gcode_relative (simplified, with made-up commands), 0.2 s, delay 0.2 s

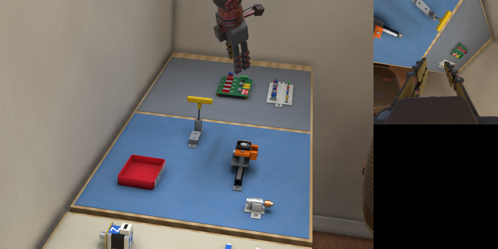R 595 120 277, 7 -59 -81, 75 -50 42, 44. Camera 54 1682 844, 36 -83 -43, -91 -42 4

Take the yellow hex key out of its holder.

G91 G1 X18.8 Y-4.9 Z0.2 A4.9 B-1.1 C-4.9 S44.0
